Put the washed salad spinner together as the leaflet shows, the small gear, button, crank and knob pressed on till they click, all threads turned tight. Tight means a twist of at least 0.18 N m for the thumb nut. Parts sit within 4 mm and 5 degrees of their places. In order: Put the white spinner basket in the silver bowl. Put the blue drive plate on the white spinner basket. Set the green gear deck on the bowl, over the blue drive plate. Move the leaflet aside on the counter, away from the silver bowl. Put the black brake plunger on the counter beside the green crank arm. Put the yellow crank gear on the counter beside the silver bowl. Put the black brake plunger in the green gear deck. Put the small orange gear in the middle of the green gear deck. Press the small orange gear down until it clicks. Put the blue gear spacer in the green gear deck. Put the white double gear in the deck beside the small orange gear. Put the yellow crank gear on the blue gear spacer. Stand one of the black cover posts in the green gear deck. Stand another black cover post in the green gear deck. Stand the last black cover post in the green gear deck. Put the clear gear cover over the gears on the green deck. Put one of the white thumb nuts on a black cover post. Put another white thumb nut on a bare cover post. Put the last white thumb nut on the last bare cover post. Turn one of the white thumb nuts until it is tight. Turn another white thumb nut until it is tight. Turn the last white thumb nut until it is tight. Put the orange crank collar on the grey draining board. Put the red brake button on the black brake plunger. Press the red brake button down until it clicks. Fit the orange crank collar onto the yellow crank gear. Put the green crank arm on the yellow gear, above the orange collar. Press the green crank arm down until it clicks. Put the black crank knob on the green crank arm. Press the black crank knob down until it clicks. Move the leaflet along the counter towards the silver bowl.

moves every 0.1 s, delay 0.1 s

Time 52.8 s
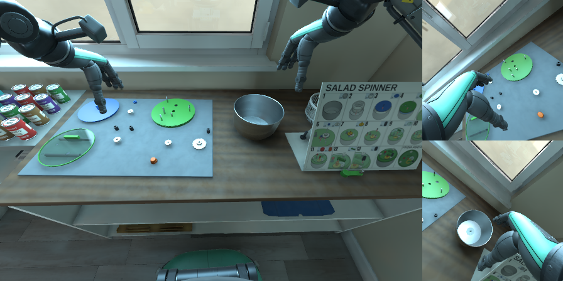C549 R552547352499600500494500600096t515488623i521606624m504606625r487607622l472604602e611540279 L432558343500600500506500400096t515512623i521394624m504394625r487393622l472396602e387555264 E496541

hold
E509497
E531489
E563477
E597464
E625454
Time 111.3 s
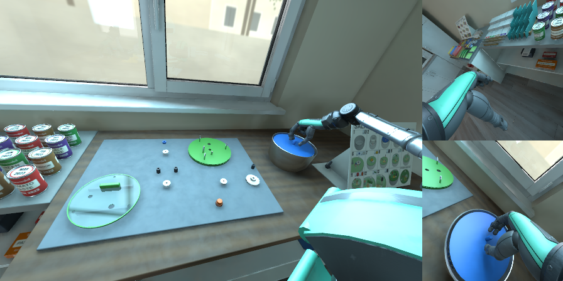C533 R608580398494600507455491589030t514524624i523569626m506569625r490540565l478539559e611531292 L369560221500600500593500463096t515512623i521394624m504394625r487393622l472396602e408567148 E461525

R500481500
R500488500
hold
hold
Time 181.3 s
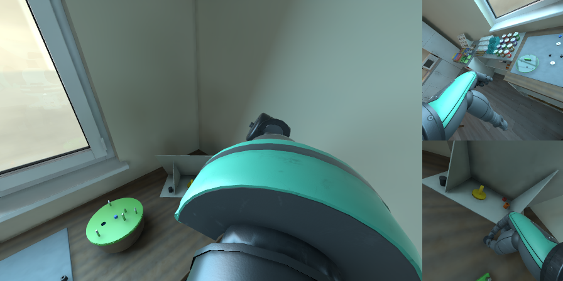C528 R496667387481598503502497600000t515537624i516556626m506545563r490542556l478542551e541545351 L371567164499600500599501516096t515512623i521394624m504394625r487393622l472396602e443575125 E431528

R500501500
R500502500
hold
hold
hold
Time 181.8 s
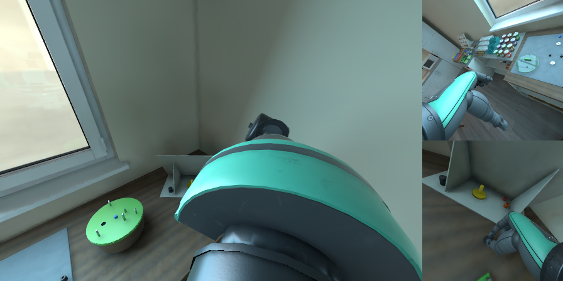C528 R496668387481598503502497600000t515537624i516556626m506545563r490542556l478542551e540545351 L371567164499600500599501516096t515512623i521394624m504394625r487393622l472396602e443575125 E431528

R500501500
R500502500501500500500
R500502500
R500502500
hold
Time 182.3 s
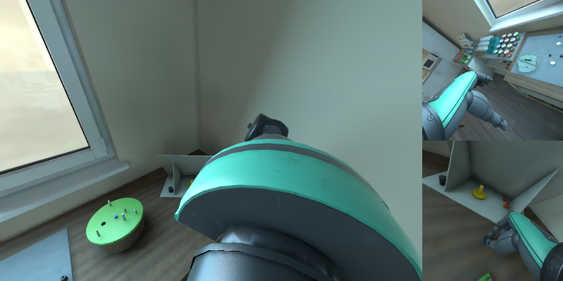C528 R496668388481598504502496600000t515537624i516556625m506545563r490542556l478542551e540546351 L371567164499600500599501516096t515512623i521394624m504394625r487393622l472396602e443575125 E431528

hold
R500501500
R500500500t502513496i502487495r500501500
Rt501504499i501495499r500501500
R500500500t500499500i500501500r500499500
Rt500499500i500501500r500499500
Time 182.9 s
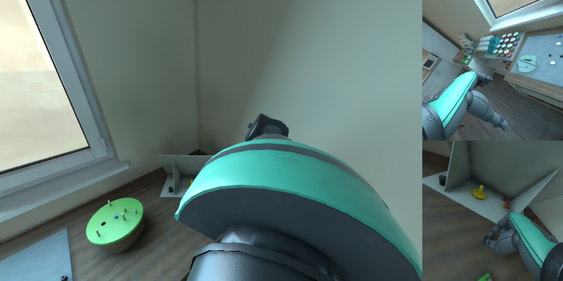C528 R496668388481598504502496600000t515536624i516557626m506545563r490543556l478542551e540546351 L371567164499600500599501516096t515512623i521394624m504394625r487393622l472396602e443575125 E431528

Rt500498500i500502500
Rt500498500i500502500
Rt500495500i499506500m500500502r500500501l500499501
Rt500490500i499511500m500499505r500498503l500500503
Rt500489500i499511500m500499504r500499506l500499503
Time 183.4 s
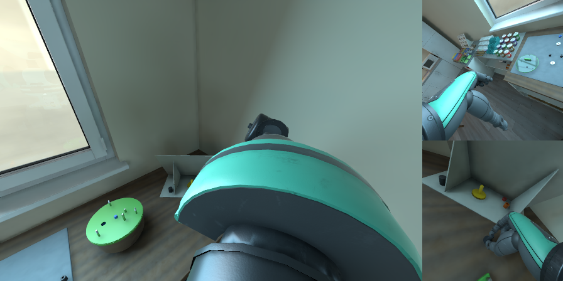C528 R496668388481598504502496600006t515532625i516561626m506545564r490542557l478541552e540546351 L371567164499600500599501516096t515512623i521394624m504394625r487393622l472396602e443575125 E431528

Rm500497505l501497504
Rm500499504r500500503l501498505
Rm500499504r500500502l500500503
Rr500500502l500501503
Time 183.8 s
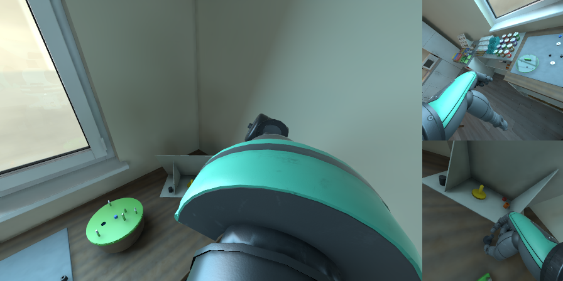C528 R496668388481598504502496600019t515523625i515571626m506542570r490540562l479539557e540546351 L371567164499600500599501516096t515512623i521394624m504394625r487393622l472396602e443575125 E431528

Rm500500502r500500502l500500502
R500499500m500501502r500500502
R500495500r500500502
R500490500
R500483500m500501501l501500500
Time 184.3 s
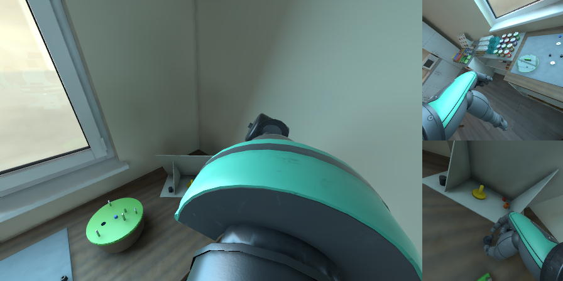C528 R496667387481598504502496600020t515522625i515571626m506543573r490540565l478539559e540545351 L371567164499600500599501516096t515512623i521394624m504394625r487393622l472396602e443575125 E431528

R500478500
R500475500e519486494
R500477500
R500486500
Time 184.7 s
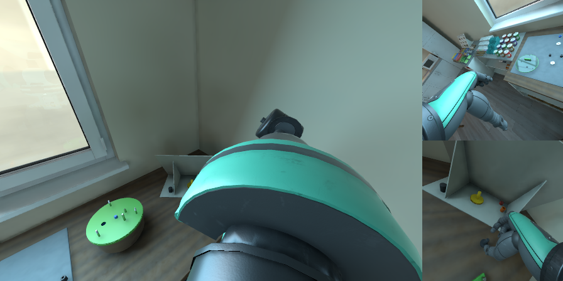C528 R496659388481598504502496600020t515522625i515571626m506544574r490540566l479539559e548541348 L371567164499600500599501516096t515512623i521394624m504394625r487393622l472396602e443575125 E431528

hold
hold
R500500500
hold
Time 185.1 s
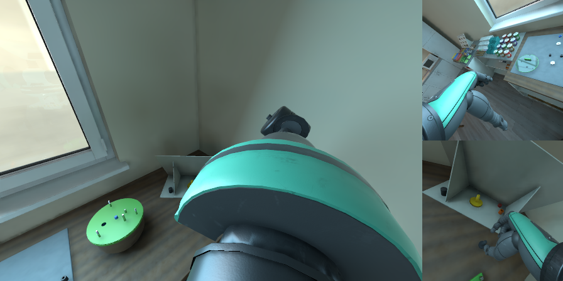C528 R496656388481598504502496600020t515522625i515571626m506544574r490540566l479539559e550540347 L371568164499600500599501516096t515512623i521394624m504394625r487393622l472396602e444575125 E431528

Re501499499 L500500500e498502500
R500499500 L500502500e497505501
L500506500e497508502
L500507500e498510503
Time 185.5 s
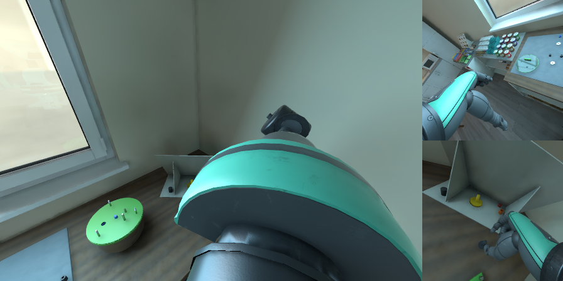C528 R496655387481598504502496600020t515522625i515571626m506544574r490540566l479539559e550539347 L371567164499600500599501516096t515512623i521394624m504394625r487393622l472396602e443575125 E431528

R500499500e507503496 L500509500e498511502
Re508504496 L500510500e498513502
Re509506495 L500513500e498515502
Re510506494 L500514500e498517502
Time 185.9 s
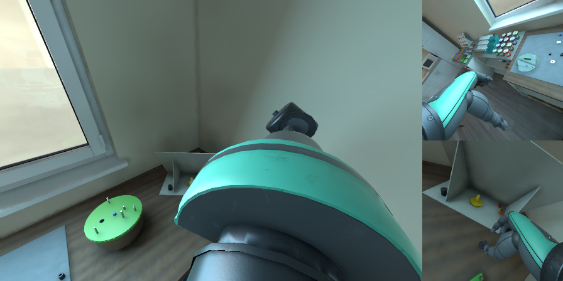C528 R497651387481598504502496600020t515522625i515571626m506544574r490540566l479539559e554536345 L372567164499600500599501516096t515512623i521394624m504394625r487393622l472396602e443576126 E431528

Re510507493 L500516500e498519502
Re511508492 L500517500e497521503
R500499500e511508491 L500518500e497522503
Re510509491 L500520500e497523502
